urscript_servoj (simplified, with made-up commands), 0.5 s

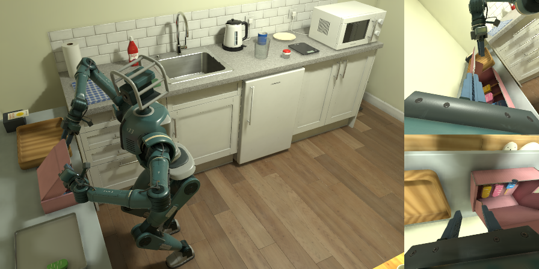R joints 144 39 -118 128 -85 59 74, 418 -101 981, 54 17 -83, -22 97 5, 46. L joints 114 74 -112 111 0 46 38, 430 156 1031, 14 -99 -9, -58 -1 -81, 2. Torso joints 243. Base. Camera 390 1397 2000, -35 -73 -59, -90 44 0
right: servoj([2.5094, 0.6864, -2.0657, 2.2304, -1.4791, 1.0328, 1.2947])
right: rq_move(149)
left: servoj([1.9887, 1.2919, -1.9544, 1.9447, 0.0083, 0.8029, 0.6703])
left: rq_move(251)
set_torso([0.243])
set_base([0.000, 0.000, 0.0000])

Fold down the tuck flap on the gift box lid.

right: servoj([2.3086, 0.7107, -1.8790, 1.8153, -0.9553, 1.3409, 0.2576])
right: rq_move(89)
left: servoj([1.7300, 1.3512, -1.8098, 2.0077, 0.1112, 0.7561, -0.1296])
left: rq_move(255)
set_base([0.000, 0.000, -0.0001])
